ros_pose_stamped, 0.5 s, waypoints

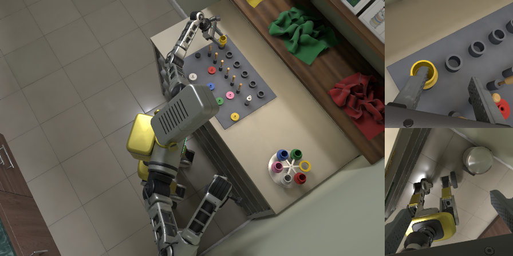R 280 -189 473, 0 0 -100, 0 -100 0, 110. L 135 740 142, 67 3 -75, 4 -100 0, 57. Base. Camera 218 -345 1666, -7 32 -95, 97 24 1
right_pose: {position: {x: 0.2803, y: -0.1891, z: 0.4732}, orientation: {x: -1.000, y: 0.000, z: 0.000, w: 0.001}}
right_gripper: {position: 0.1100}
left_pose: {position: {x: 0.1350, y: 0.7396, z: 0.1421}, orientation: {x: -0.934, y: -0.019, z: -0.357, w: 0.007}}
left_gripper: {position: 0.0570}
base: {forward: 0.0000, left: 0.0000, turn_left: 0.000}

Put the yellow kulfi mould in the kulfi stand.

right_pose: {position: {x: 0.2801, y: -0.1892, z: 0.4731}, orientation: {x: -1.000, y: 0.000, z: 0.000, w: 0.000}}
left_pose: {position: {x: 0.1073, y: 0.7761, z: 0.1328}, orientation: {x: -0.923, y: -0.034, z: -0.383, w: 0.014}}
